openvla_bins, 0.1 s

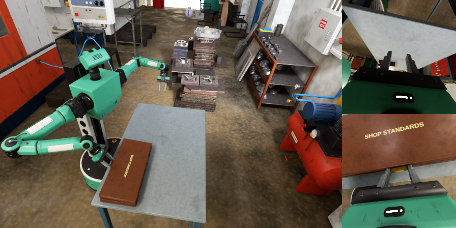R -391 317 1274, 54 71 46, -13 61 -78, 50. L -80 -223 1815, -11 99 4, 99 11 -8, 41. Base. Camera 1899, 4 -79 -62

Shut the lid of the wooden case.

127 133 131 128 129 127 97 128 128 128 128 128 128 95 128 128 128
